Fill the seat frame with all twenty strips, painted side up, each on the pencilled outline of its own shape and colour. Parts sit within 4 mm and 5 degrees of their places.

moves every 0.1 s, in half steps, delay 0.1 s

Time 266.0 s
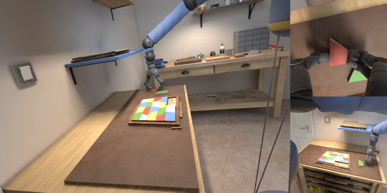C519 R507588546500600500590500457045t500465659i515532660m485533661e595439563

Ri500498499m500502500
Rt500502499m500498499
Rt500504499i500498499m500497499
hold
R502494498
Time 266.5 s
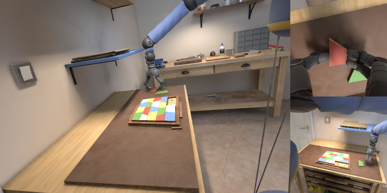C519 R507588546500600500590500457044t500465659i515531660m485531660e595439563

R504488498t500502498
R502480498i500498499
R502468496t500503498i500497499m500497499
R504460492
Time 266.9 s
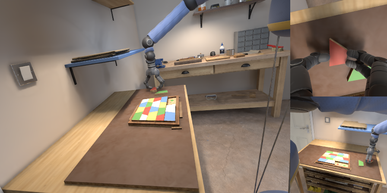C519 R507586546500600500590500457043t500465658i515531660m485531660e597438563

R507460478500498500500t500504499i500496499
R511466459500496500500t500505499m500496499e500490502
R516478429500494498500e492492498
R522486403500492498500t500506498i500495498e486498495
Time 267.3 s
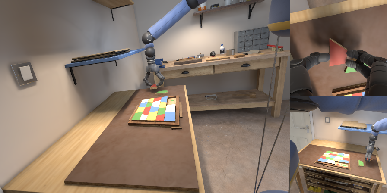C519 R509578538500600500591500460043t500465659i515530660m485530660e599436564

R527492387500492500500e480502493
R529498380500492500500e475508490
R529496380500490500500e469508488
R531496380498490498500e463508486
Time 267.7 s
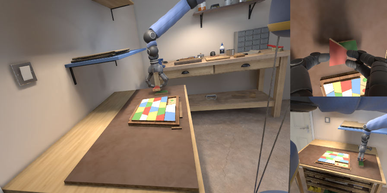C519 R514578513499600501594501466043t500465659i515530660m485530660e594436562

R531498380498490498500
R529498380498490500500
R529496380498490500500
R527496383500492500500e440512470
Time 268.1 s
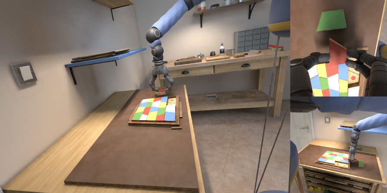C519 R520578491500600501596501472043t500465659i515530660m485530660e584439558

R526498393500492498500e436512466
R524498405500492498500e444514469
R521500421498494500500e458514473
R516500435498496500500
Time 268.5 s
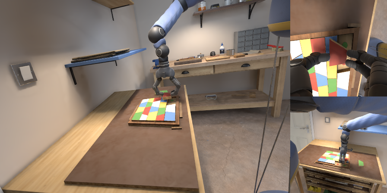C519 R525578469500600501597500477043t500465659i515530660m485530660e571442551

R513502453500496500500
R510502467
R507502480498498500500
hold
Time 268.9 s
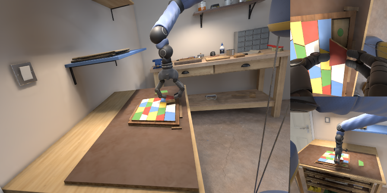C519 R527579460500600501598500480043t500465659i515530660m485530660e566444548

hold
R502496498
hold
hold
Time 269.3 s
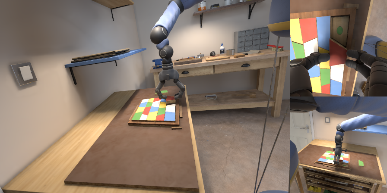C519 R527579460500600500598500480043t500465659i515530660m485530660e567444548

hold
hold
R502498498t500505498m500495498
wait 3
R504500498
R506504498
R504508498
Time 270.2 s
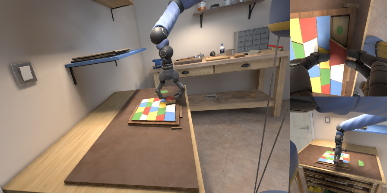C519 R527580460500600500598500480043t500465659i515530660m485530660e567444548

R502510498
R500510494
R498508492
R500508494
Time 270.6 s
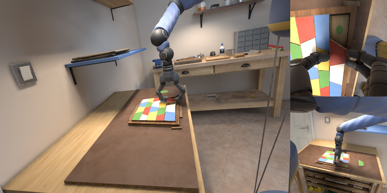C519 R527582459500600500598500480043t500465659i515530660m485530660e565446547

R502510498
R502510500
R502506498
hold
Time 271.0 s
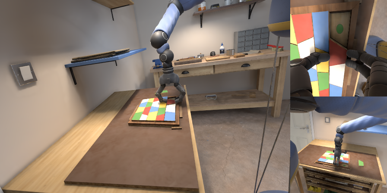C519 R527585459500600500598500480043t500465659i515530660m485530660e565447546

hold
R502500498t500503499i500497499m500498499
Rt500501500i500499500m500499500
Rt500499501i500502500m500502500
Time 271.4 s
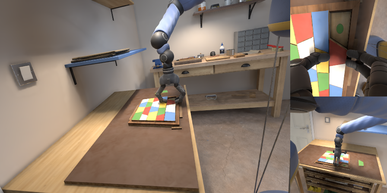C519 R527585459499600500598500480043t500465658i515530660m485530660e565447546

Rt500498504
Ri500502500m500502500
hold
Rt500497503
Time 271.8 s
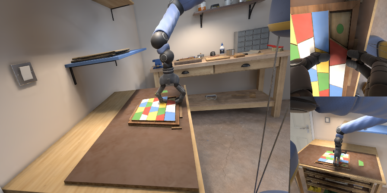C519 R527585459499600500598501480045t500465660i515532660m485532660e565447546

hold
R502498498t500496502
R502490498
R502484500500502498500t500496501
R502478506500506498500t500499498i500502501m500502500
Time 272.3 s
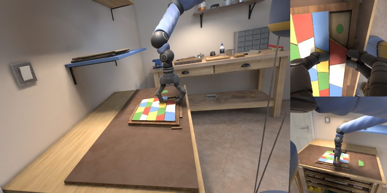C519 R527584459500600500598500480048t500462662i515532660m485532660e566446547

R499478522500516500500t500502498i500503502m500503502
R497486546500530500500m500503501e535484522
R496494570500546500500t500501500
R492496592500560500500
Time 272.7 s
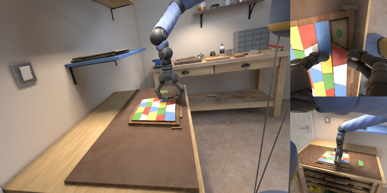C519 R526581466500600500593500464049t500463660i515535662m485535661e573443552

R492498606500570500500
R491498612500574500500
R491498614500576500500
R489496612500576500500
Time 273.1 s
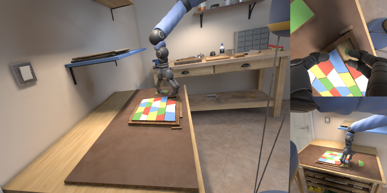C519 R524581489500600500563499422050t500463660i515535662m485536661e589440560

R491498612502574500500e555484523
R491502610502572500500e547486519
R492506598502566500500e537492514
R493510580502554500500e522500507
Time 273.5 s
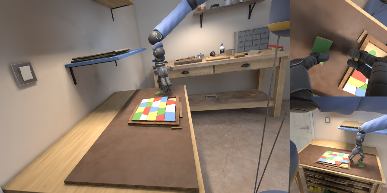C519 R521582516501600500507499400050t500463660i515535662m485536661e599438564

R495510554502536502500e514500505
R498508528502520502500
R501502510
R502498502500502500500
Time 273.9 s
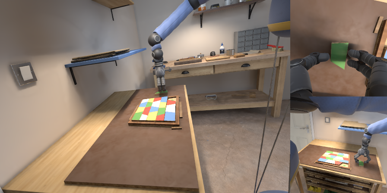C519 R520584524500600500488500401050t500463660i515535662m485536661e601438565

hold
hold
hold
hold
R500502494500502500500
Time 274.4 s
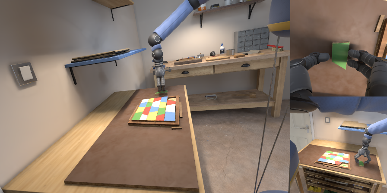C519 R520584524501600500488500401050t500463660i515535662m485536661e601438565

R499508490500504500500
R500512492
R502514496
R502508498
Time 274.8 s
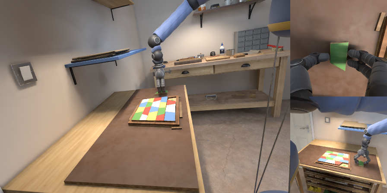C519 R520588523501600500486500401050t500463660i515535662m485536661e599439564

hold
hold
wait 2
Rt500505499i500492499m500495499
Ri500490499
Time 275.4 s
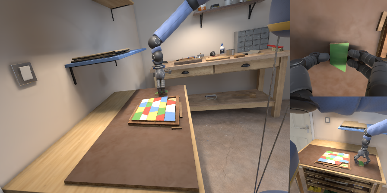C519 R520588523501600500486500401048t500464660i515534662m485535661e599439564

Ri500492498m500495499
Rt500498500i500504500m500494500
Rm500495500
Rt500499500i500497499m500499500
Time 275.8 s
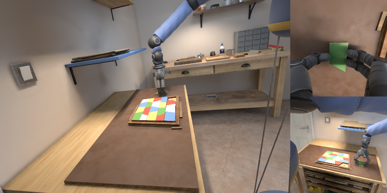C519 R519588523501600499486500401045t500464660i515533661m485530661e599439564

Rt500503499i500493498m500499499
hold
R502498498
hold
R502492498
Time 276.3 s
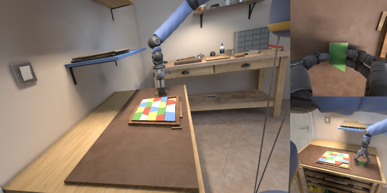C519 R519588523501600500486500401043t500464659i515529660m485530660e599439564

R502486498
R502474496
R502464496502498500500t500504498i500496499m500498499
R507460486502488500500
